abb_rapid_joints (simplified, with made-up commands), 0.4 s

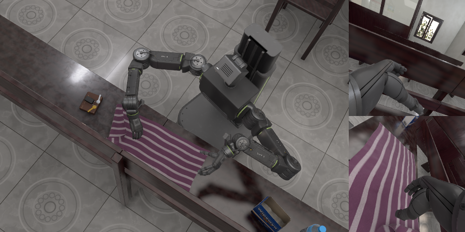R joints 82 55 -75 100 98 -65 -41, 535 -184 98, 20 -10 -98, 18 98 -6, 47, tips 13 9 105, 18 69 106, 3 70 105, -11 69 102, -23 72 92. L joints 118 76 -78 133 64 -68 127, 478 212 380, 61 -67 -43, -76 -64 -8, 81, tips 13 10 103, 18 -89 104, 3 -89 105, -11 -90 102, -24 -88 86. Torso joints 272. Camera 1048 469 2161, -32 -26 -91, -74 67 7
T_ROB_R: MoveAbsJ [81.8,55.1,-75.4,100.3,98.3,-65.1,-41.4], v10, fine, tool0;
T_ROB_R: g_MoveTo 47.4;
T_ROB_R: Set_thumb [13.2,9.3,105.0];
T_ROB_R: Set_index [17.8,69.0,105.8];
T_ROB_R: Set_middle [3.1,69.6,105.2];
T_ROB_R: Set_ring [-10.5,69.5,102.4];
T_ROB_R: Set_little [-23.1,71.5,92.0];
T_ROB_L: MoveAbsJ [118.2,75.6,-78.4,133.2,64.2,-67.7,126.7], v10, fine, tool0;
T_ROB_L: g_MoveTo 80.6;
T_ROB_L: Set_thumb [12.6,10.3,103.3];
T_ROB_L: Set_index [17.8,-89.0,104.3];
T_ROB_L: Set_middle [3.3,-89.5,105.3];
T_ROB_L: Set_ring [-10.6,-90.1,102.1];
T_ROB_L: Set_little [-23.7,-87.9,85.8];
Set_torso [272.2];

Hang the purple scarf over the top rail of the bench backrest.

T_ROB_R: MoveAbsJ [81.5,40.3,-75.8,91.7,106.9,-71.8,-51.0], v300, fine, tool0;
T_ROB_R: g_MoveTo 47.5;
T_ROB_R: Set_thumb [13.4,8.9,105.0];
T_ROB_R: Set_index [17.8,69.2,105.8];
T_ROB_R: Set_middle [3.1,69.3,105.2];
T_ROB_R: Set_ring [-10.5,68.9,102.4];
T_ROB_R: Set_little [-23.1,71.0,92.2];
T_ROB_L: MoveAbsJ [118.1,75.7,-78.4,133.3,64.1,-67.5,126.7], v10, fine, tool0;
